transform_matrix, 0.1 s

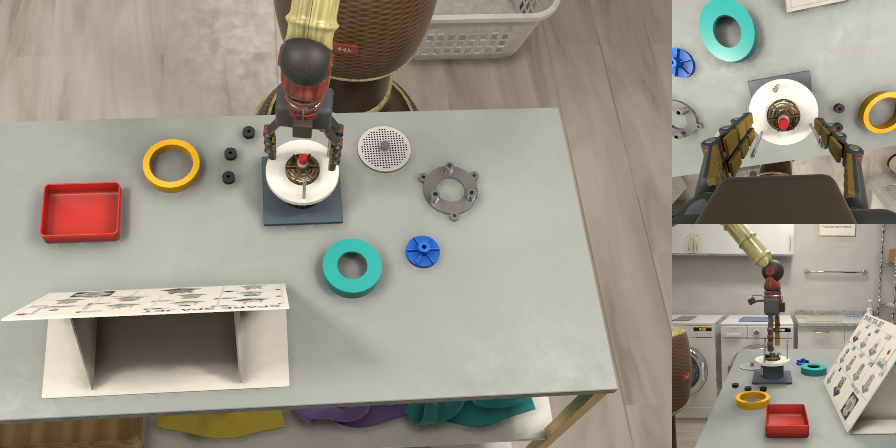R 577 -32 137, -1 0 -100, 8 -100 0, 95. Base. Camera 1419 79 1522, -46 -2 -89, -14 99 5
matrix: 0.996 0.084 -0.006 0.577 0.084 -0.996 -0.002 -0.032 -0.006 0.001 -1.000 0.137; gripper: 0.095
base: 0.000 0.000 0.000

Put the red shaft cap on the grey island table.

matrix: 0.996 0.084 -0.001 0.578 0.084 -0.996 0.004 -0.032 -0.001 -0.004 -1.000 0.136; gripper: 0.060
